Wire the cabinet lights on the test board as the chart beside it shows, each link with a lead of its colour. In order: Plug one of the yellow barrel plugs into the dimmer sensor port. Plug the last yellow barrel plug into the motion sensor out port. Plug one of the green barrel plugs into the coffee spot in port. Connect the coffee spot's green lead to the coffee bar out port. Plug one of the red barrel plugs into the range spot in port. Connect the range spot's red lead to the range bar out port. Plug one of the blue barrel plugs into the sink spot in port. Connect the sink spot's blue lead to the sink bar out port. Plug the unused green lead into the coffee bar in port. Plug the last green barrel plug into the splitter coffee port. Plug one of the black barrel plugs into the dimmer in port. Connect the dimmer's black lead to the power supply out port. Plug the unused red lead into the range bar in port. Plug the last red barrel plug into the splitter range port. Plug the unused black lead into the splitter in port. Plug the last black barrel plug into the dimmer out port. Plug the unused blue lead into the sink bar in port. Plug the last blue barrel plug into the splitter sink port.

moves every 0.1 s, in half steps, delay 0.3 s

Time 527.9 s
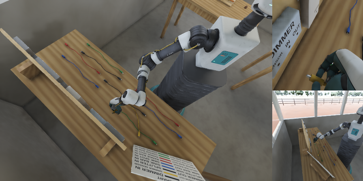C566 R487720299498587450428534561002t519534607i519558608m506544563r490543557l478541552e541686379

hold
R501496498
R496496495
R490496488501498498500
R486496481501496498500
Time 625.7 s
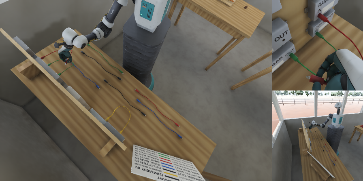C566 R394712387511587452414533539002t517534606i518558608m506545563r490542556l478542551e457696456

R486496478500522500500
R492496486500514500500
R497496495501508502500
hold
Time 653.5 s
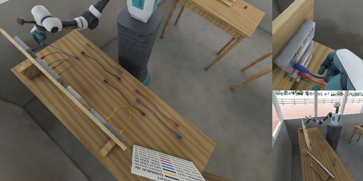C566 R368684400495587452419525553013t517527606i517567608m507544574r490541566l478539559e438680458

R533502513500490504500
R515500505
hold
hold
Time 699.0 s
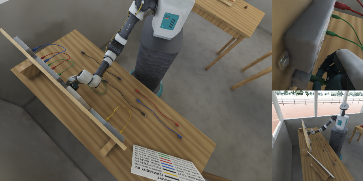C566 R407733345478591464427509568001t518535606i518557608m507545563r490544555l478542550e485689410

R502494501t502522486i505479485
Rt501511494i502489494
Rt500499500i500499500l500501499
R502496501t500497500i500502500
Rt500496500i500504499
Rt500492501i499509499m500499503r500498502l500500501
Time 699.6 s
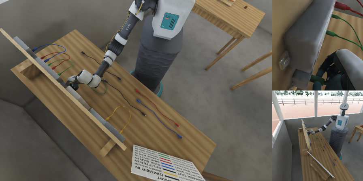C566 R407732344478591464427509568001t517535606i518557608m507545563r490544555l478542551e485688409

Rt500493501i499510499m500499506r500499503l501498505
Rt500497500i499505500r500498507l501497506
Rt500501499m499500506r500499504l501498506
R503492503m499500506r500497504
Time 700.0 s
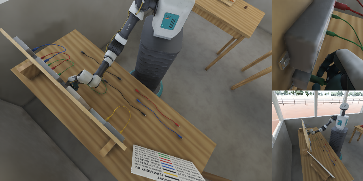C566 R407733344478591464427509568011t517528607i518564608m507544564r490543556l477542551e485688409

R504488505i500499500r500498503
R507480508500498500500m500500503r500499503l501500502
R510472514
R515470523501496502500r500500502
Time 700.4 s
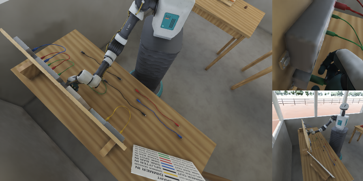C566 R407732345478591464427509568013t517527606i517567608m506543572r490540562l478540557e485689410

R523470529499490504500r500501502
R532476537499482504500
R538486543497476505500
R540492544498476507500
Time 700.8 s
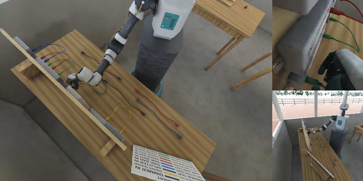C566 R409727348478591464425508566012t517528606i517567608m506543574r490540565l479540559e484692417

R539494541498476507500
R530494531499480504500
R520496519499486502500
R511496509
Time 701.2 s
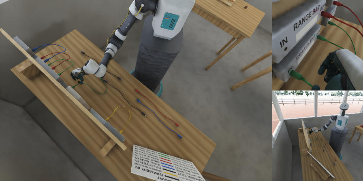C566 R417725357480589459415505553012t517527606i517567608m506543574r490540566l479540559e483697437

hold
hold
hold
hold
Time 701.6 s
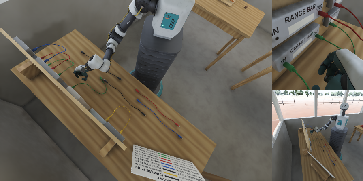C566 R421724360482588456411504545012t517527606i517567608m506543574r490540566l479540559e482698443

R502496501500498500500
R505498503500496500500
R511502507500492500500
R519508515500484500500
R525512522502476501500
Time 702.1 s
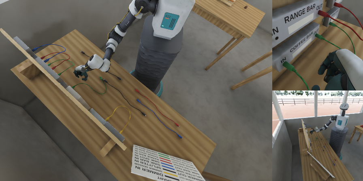C566 R421724360483588456410504544012t517527606i517567608m506543574r490540566l479540559e482697444

R533514526502470501500
R538516530501466502500
R538518530501466502500
R538520530502466499500
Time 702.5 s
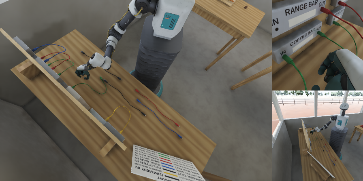C566 R425727364488589455405503531012t517527606i517567608m506543574r490540566l479540559e480696456

R538518530502464499500
R538518529501464502500
R538518529501466502500
R540520528501466502500
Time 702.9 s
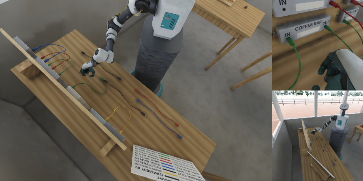C566 R433732371499589455400502506012t517527606i517567608m506543574r490540566l479540559e475688472

R540518528501464502500
R538518529501464502500
R535516525500468500500
R529516521502472499500
